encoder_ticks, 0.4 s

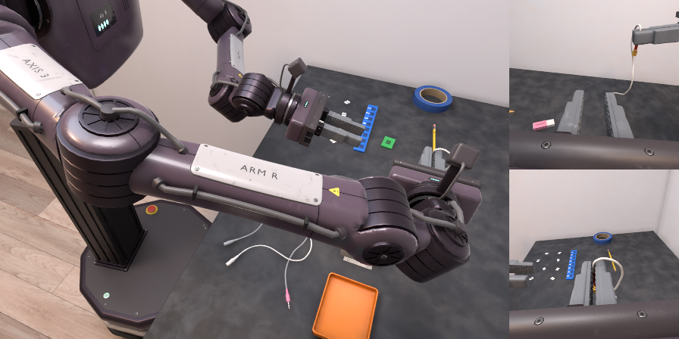R joints 80 30 -94 38 -18 68 -119, 720 -133 302, 18 96 -22, 98 -18 1, 3. L joints 41 14 -81 94 58 -49 -157, 610 -48 253, 97 -12 -19, -12 -99 0, 24. Torso joints 754. Camera 546 -589 706, -16 66 -73, 97 23 0
2963,2393,977,2484,1840,2826,699,3,2519,2211,1128,3119,2705,1488,263,24,754

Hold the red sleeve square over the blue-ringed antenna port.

2969,2397,975,2492,1842,2823,705,1,2521,2211,1132,3125,2706,1483,257,24,711
